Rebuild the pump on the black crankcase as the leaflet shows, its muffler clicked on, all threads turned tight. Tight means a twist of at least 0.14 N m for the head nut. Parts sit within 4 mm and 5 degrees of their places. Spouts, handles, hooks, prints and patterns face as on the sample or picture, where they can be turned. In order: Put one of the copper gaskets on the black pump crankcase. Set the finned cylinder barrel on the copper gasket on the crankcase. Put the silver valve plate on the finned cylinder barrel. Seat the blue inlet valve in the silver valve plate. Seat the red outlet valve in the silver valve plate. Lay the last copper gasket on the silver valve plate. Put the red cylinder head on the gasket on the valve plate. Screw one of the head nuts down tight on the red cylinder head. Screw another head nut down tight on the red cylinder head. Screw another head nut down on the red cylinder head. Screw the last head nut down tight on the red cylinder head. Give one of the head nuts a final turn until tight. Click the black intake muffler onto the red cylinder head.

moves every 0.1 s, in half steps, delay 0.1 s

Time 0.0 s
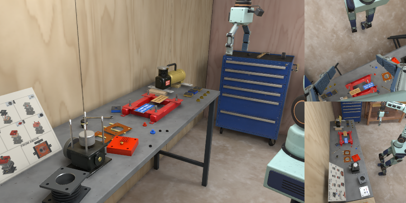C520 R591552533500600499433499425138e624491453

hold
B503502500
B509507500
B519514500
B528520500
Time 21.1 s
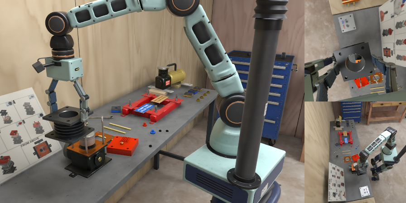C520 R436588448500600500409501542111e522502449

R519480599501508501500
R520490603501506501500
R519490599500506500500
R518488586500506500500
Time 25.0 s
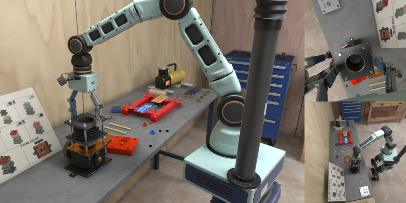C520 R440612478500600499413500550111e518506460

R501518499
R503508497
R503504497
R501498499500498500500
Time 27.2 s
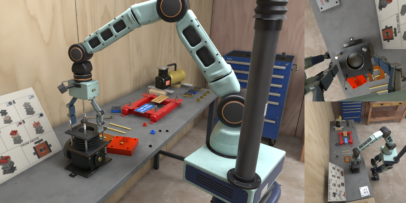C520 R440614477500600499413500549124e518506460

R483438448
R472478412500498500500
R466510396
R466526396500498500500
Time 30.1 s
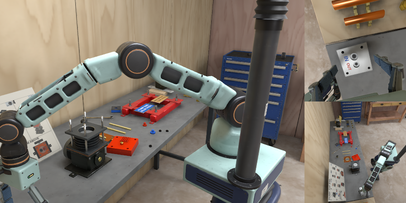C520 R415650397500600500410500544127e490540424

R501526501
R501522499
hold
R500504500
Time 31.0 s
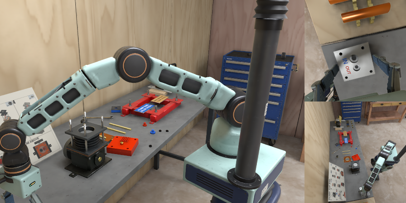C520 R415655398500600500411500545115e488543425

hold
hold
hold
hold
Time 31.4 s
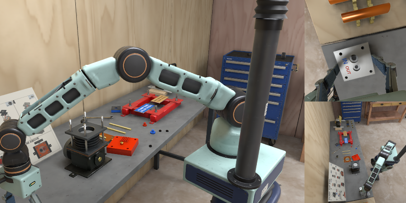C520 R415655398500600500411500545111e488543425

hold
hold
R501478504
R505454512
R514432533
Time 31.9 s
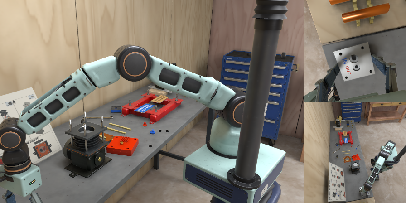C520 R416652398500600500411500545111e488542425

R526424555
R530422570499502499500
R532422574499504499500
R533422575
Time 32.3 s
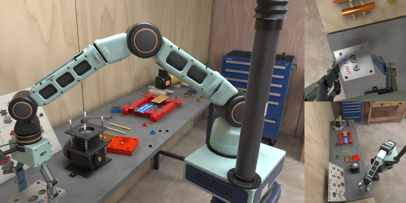C520 R421637410500600499411500545111e495528432

R534422574501502499500
R534422574501502499500
R533424575
R533424575501502499500
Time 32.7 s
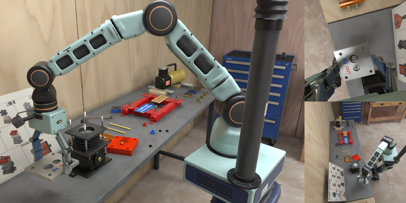C520 R428620426499600499412500547111e506515440

R533424575501504499500
R534430577
R535438584
R539460588500502497500
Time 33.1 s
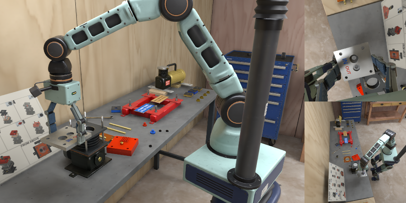C520 R435605443500600500412500548111e517505447

R541474593
R538490581500502500500
R531496567500502500500
R522498548501502499500
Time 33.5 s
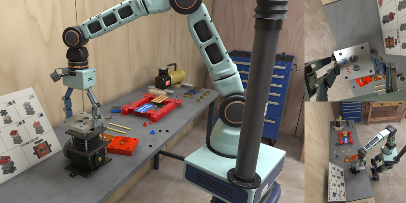C520 R444601463500600499413500550111e526500453

R511498530
R506498513
R504498504
hold
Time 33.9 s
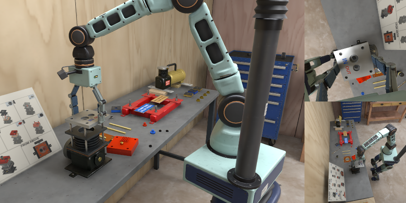C520 R445600467500600500413501550111e527500454

hold
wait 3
R491500519
R483502537
R478504550
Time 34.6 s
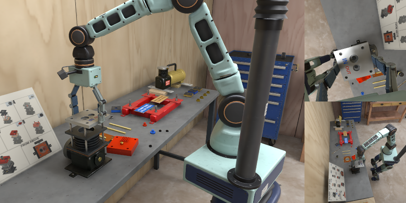C520 R444601469500600500413500550111e525501455

R479502546
R487506531
R493512517
R497516506
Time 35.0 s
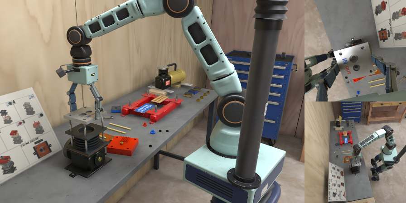C520 R441602477501600499413501550111e521503458

R499520501501500501500
R501530499
R501540499
R500538500
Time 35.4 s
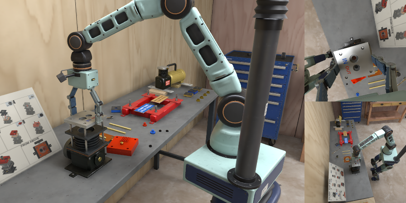C520 R440607478500600500413500550111e520504459

R500532500
R500522500
R501516499
R500508500
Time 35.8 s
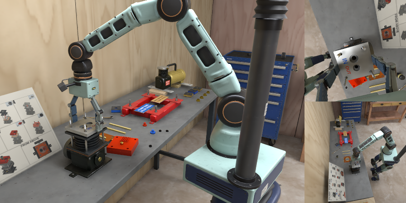C520 R440615478500600500413500550111e517506459

R500502500
hold
hold
R500502500500500500512
hold
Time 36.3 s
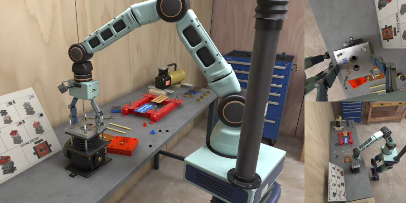C520 R440616478500600500413500550111e517506459

hold
hold
hold
hold
R501478499
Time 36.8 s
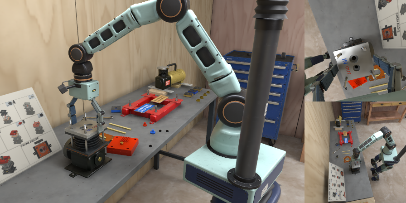C520 R440616478500600500413500550123e517506459

R503452500e518488505
R507430507500500500497e528482504
R517426522500500500487
R542450546
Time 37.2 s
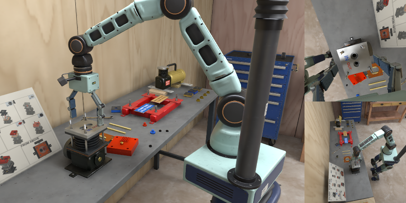C520 R441607478500600500413500550123e521504460

R560478570499500499484
R571504581
R570522580500500500485
R567538574
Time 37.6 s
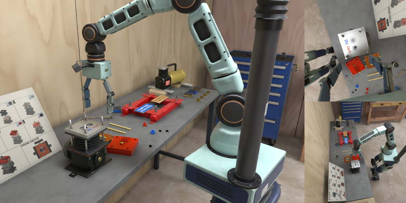C520 R452601491500600499413500550100e529500462

R566548573500500500485
R563554570
R562554571501500499485
R562554571
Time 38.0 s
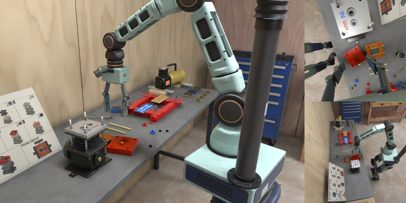C520 R466610507499600499413500550080e533499467

R564556571501500499485
R563554570
R564554571500500500486
R562552571
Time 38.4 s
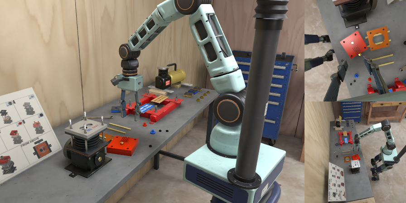C520 R481624525500600500413500550057e533502477

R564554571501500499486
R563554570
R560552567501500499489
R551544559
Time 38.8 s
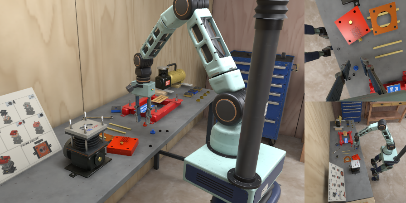C520 R495635540500600499413500550037e533508488

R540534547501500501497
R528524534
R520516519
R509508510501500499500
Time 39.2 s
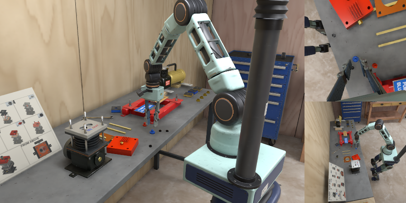C520 R502642549499600499413500550030e534511494

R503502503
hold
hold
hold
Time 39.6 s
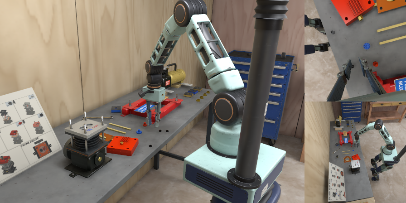C520 R504643550500600500413500550030e534512495

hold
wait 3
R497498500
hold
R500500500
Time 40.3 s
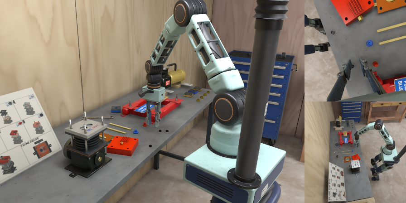C520 R503643550500600500413500550030e534511494

hold
R490500501
R472500499
R450500499
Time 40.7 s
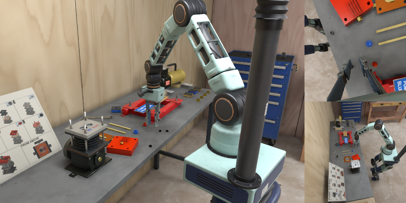C520 R502643550500600500413500550030e534512494

R434500498
R426500499
R435500500
R450500499
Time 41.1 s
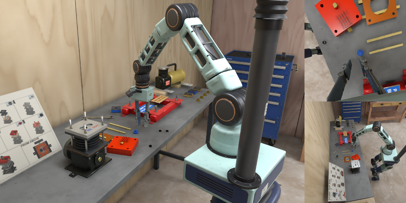C520 R488643550500600500413500550030e527515494

R467500500
R482500500
hold
R497498500
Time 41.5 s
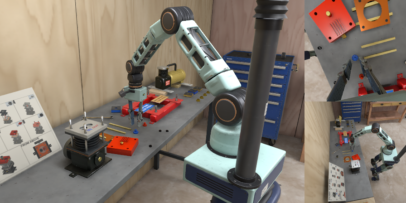C520 R481643550500600500413500550030e523518494

hold
R500500500
hold
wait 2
R501512499
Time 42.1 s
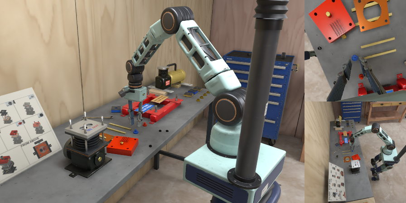C520 R481643549500600500413500550030e523518494

R503524497e501510513
R501530499
R501528499
R501524499
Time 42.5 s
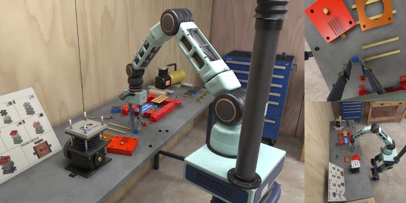C520 R482648549500600500413500550030e523520496

R500518500
R501510501
hold
R500500500
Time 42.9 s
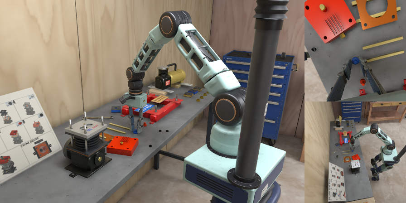C520 R482651549500600500413500550030e522521497

R500500500500500500478
hold
R500500500
hold
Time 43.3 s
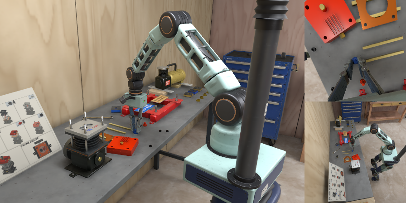C520 R482651549500600500413500550013e522521498

hold
hold
hold
R500500500500500500490
hold
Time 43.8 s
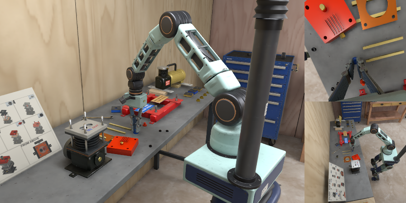C520 R482651549500600500413500550011e522521497

hold
hold
hold
R497478497
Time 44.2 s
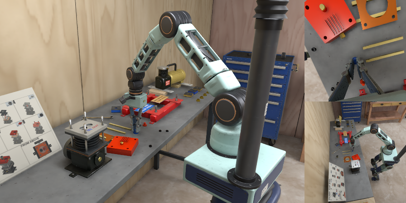C520 R482651549500600500413500550010e522521497

R493456490
R483442469
R469440447
R459436434
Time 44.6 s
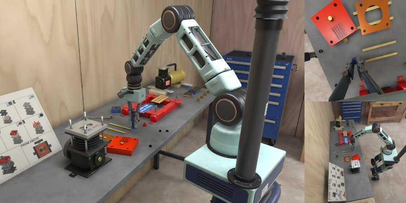C520 R479641545500600500413500550010e523517493

R458434430
R460436429
R458436430
R458438430
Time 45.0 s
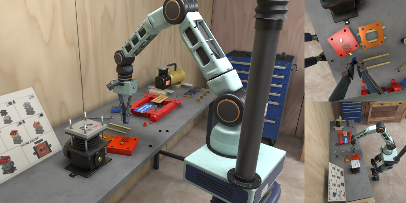C520 R471627530500600501413500550010e524509481

R457436428
R458436430
R458434430
R458436430
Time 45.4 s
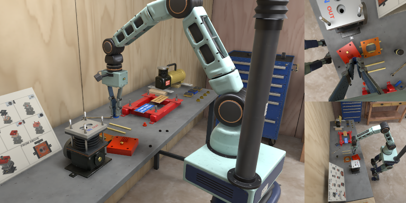C520 R462613514500600501413500550010e526504471

R458438430497500500500
R454436428
R454442425
R452466420
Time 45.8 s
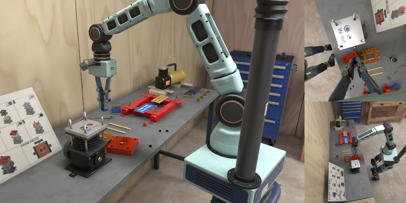C520 R452599499500600500413501550010e528501464

R449488414
R448504415
R453512421
R466530444
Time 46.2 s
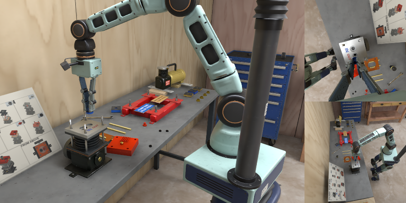C520 R442597480501600500413501550010e524502459

R482546471
R493544490
R499530499
R501516501
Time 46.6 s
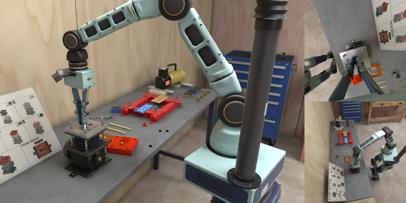C520 R438605474501600499413501550010e519505457

hold
hold
R500498500
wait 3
R500504500
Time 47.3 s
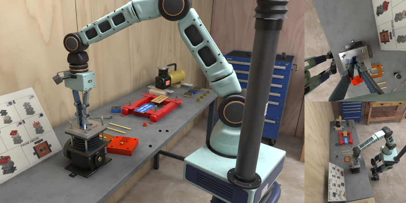C520 R438607474501600499413501550010e518505457

R499510499
R499514499
R500512500
R501510501
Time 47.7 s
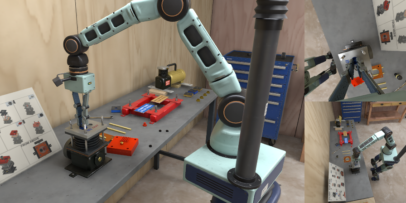C520 R438609474500600499413501550010e517506457

R500510500
R500508500
hold
hold
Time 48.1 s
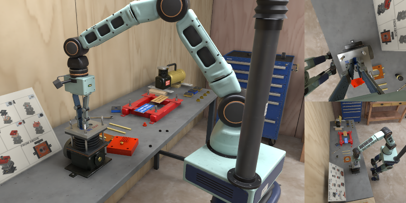C520 R438610474500600499413501550010e517506457

R500500500500500500510
R500500500500500500508
hold
hold
hold
